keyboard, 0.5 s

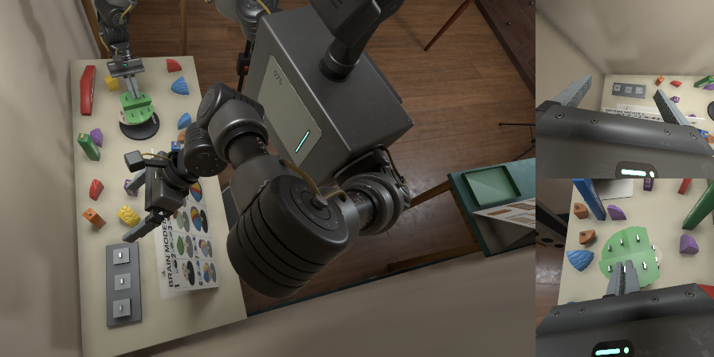R -274 1010 723, 28 76 -58, -90 0 -43, 5. L -133 624 180, -62 71 -34, -16 31 94, 110. Base. Camera 1955, 19 90 39, 98 -21 0

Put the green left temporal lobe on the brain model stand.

R> d1 f4 s2 x5
